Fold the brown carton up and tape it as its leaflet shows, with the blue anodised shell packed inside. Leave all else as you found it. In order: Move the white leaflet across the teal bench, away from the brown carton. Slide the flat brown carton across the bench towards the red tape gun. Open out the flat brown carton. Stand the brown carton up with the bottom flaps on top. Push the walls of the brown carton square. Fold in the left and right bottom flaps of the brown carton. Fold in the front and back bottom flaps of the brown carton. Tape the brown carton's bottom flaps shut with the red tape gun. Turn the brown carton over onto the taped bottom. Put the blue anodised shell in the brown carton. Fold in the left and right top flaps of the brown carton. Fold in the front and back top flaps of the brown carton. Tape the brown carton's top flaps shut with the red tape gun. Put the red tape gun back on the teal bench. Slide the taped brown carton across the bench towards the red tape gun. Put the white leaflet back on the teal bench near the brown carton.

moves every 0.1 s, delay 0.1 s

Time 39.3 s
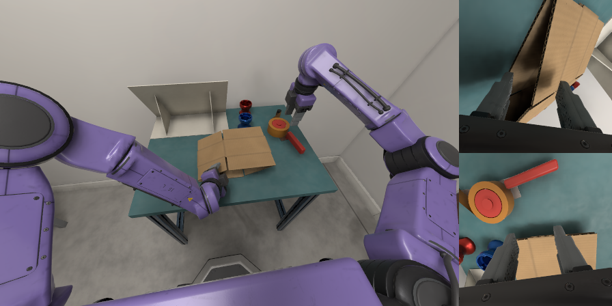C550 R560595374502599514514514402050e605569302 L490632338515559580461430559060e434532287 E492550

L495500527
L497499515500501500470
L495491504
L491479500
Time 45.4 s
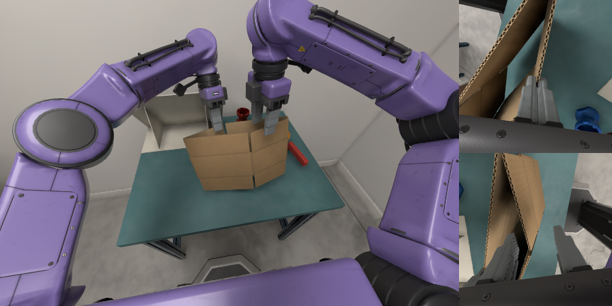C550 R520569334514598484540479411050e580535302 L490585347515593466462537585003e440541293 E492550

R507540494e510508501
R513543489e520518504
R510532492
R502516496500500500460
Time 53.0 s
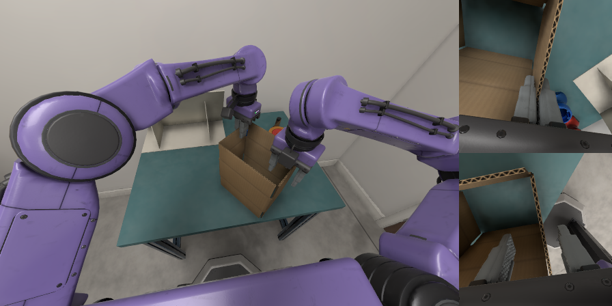C550 R537591309500600500573500431060e615558289 L509593349500600500427500568007e456532284 E492550

R490499513e490500512
R488501512e489501513
R487503512e489502513
R487506513
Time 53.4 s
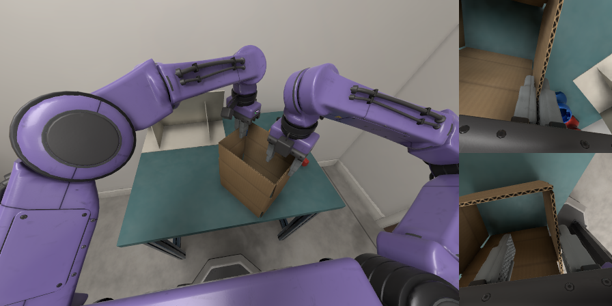C550 R535590315500600500573499431061e612558292 L509593349500600501427499568007e456532284 E492550

R488509512
R489512512
R490514511
R491516510
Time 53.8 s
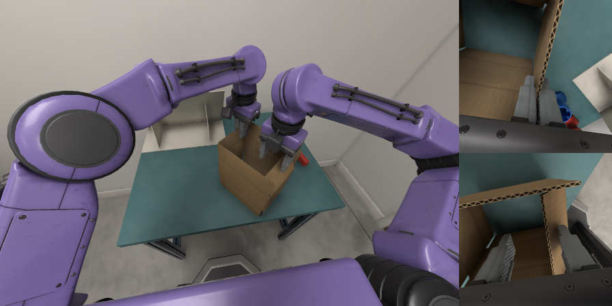C550 R531592319501600499573499431061e608558296 L509593349500600501427499568007e456532284 E492550

R493517508
R495517506
R496517504
R498515502
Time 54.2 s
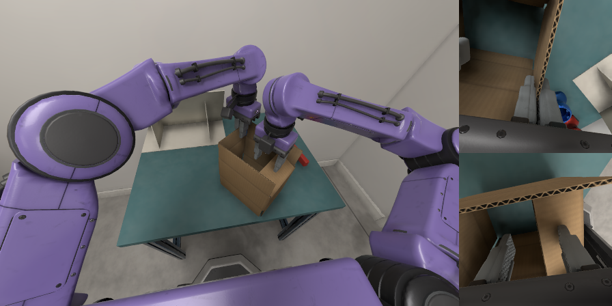C550 R528597322501600499573499431060e606560299 L509593349500600501427499568007e456532284 E492550

R499511501
hold
hold
hold
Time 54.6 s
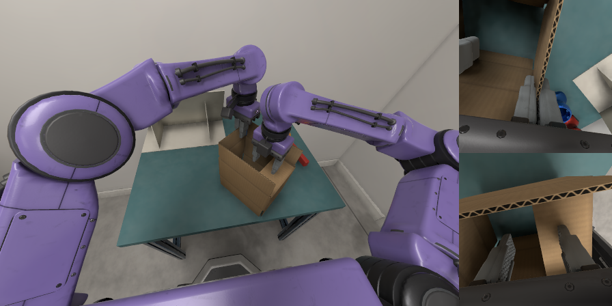C550 R528600322500600500573499431060e606562299 L509593349500600501427499568007e456532284 E492550

L501500499500500500537
hold
R500501500 L500500500
hold
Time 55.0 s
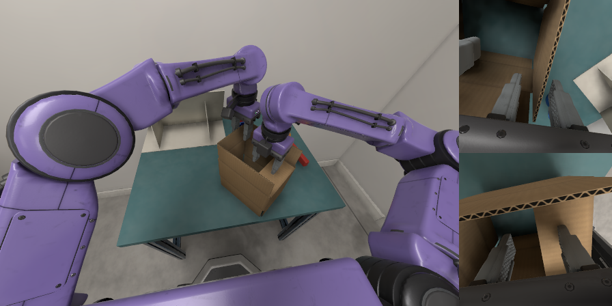C550 R527601322500600500573500431060e606562299 L509593349500600501427499568044e456532284 E492550

L499497501
L498480502
L496463503500502500500e498500501
L493460504500514498500e488501505
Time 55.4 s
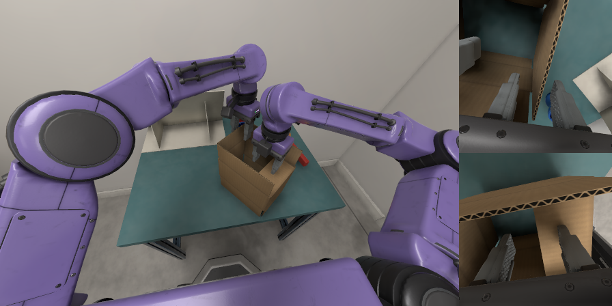C550 R527601322500600500573500431060e606562299 L509589349500600501427499568044e456532284 E492550

L490471502499528495500
L488485501499542493500
L488494499500550491500
L489498498500553490500
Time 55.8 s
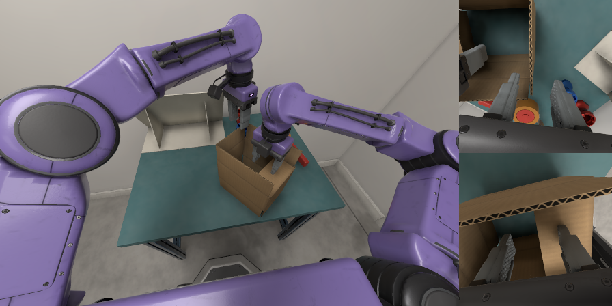C550 R527601323500600500573500431060e606562299 L506580350505600500448503585044e450532286 E492550

L488500497500554490500
L488500497500555490500
L488500497500555490500
L488501497500554491500
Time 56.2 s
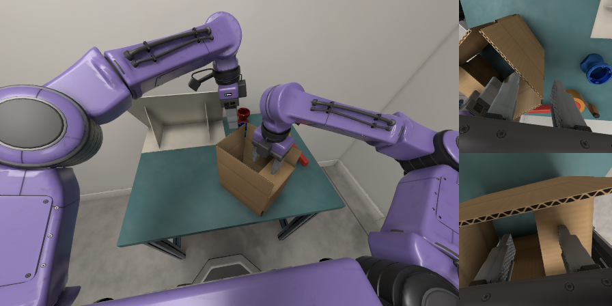C550 R528601323500600500573500431060e606562299 L502580349516598492519505598044e439536290 E492550

L489506497500551491500
L492523498500536494500
L496538498e485520509
L503535494
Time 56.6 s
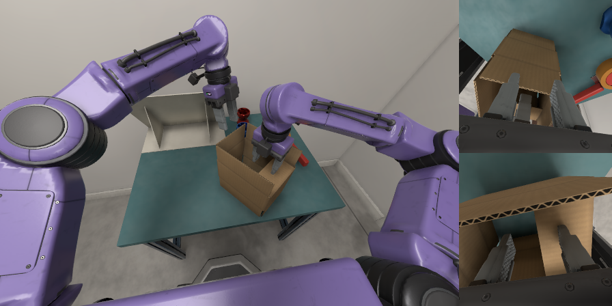C550 R527601323500600500573500431060e606562299 L499582348518597483565501576044e436541293 E492550

L510519489499500499500
L514504487497500497500
L515499486495500494500
L517500486492500492500
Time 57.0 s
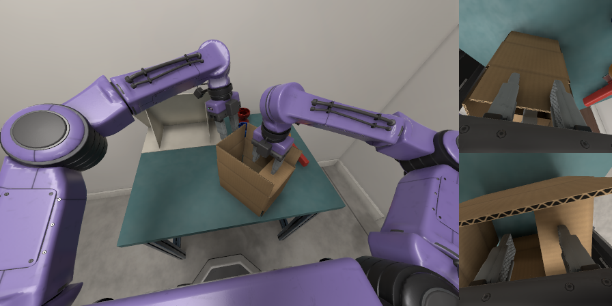C550 R528601323500600500573500431060e606562299 L501591345519596482569500573044e433544294 E492550

L518503487491499490500
L519508487490499489500
L519512488490500489500
L517515489490500489500
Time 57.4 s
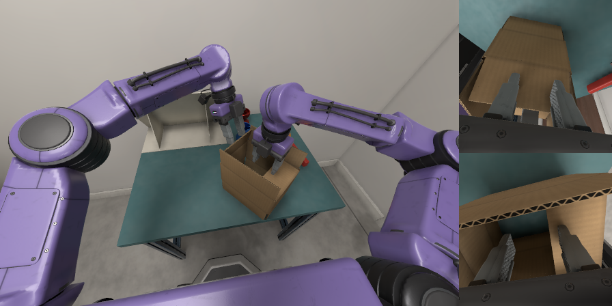C550 R528601322501600500573499431060e606562299 L506591341529592473568500573044e433547295 E492550

L514515492490500489500
L510514494490500490500
L506512496492500491500
L504510497493500493500
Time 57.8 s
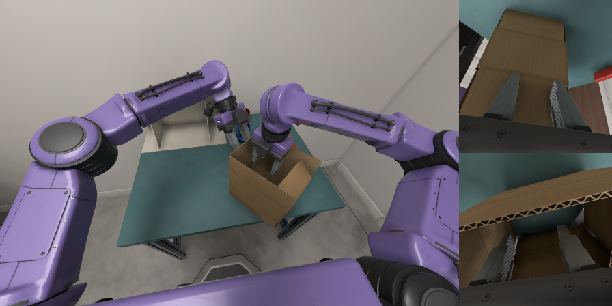C550 R527601322500600500573500431060e606562299 L512596337540583462569500573044e432553298 E492550

L503509497495499495500
R497500502 L502506498497500497500
R494500505500500500517e494504506 L501503499
R492500507
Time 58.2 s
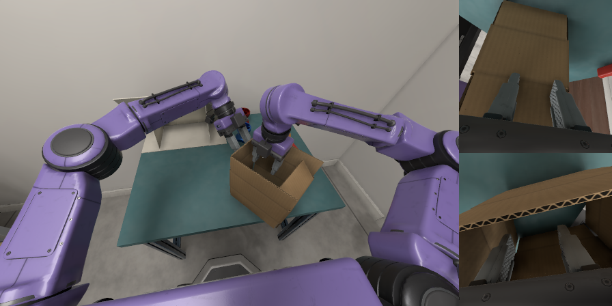C550 R527601323500600500573500431060e606562299 L513600337546577456568501573044e431558299 E492550

R491500508500500500534
R494503506
R497505503
R500505501
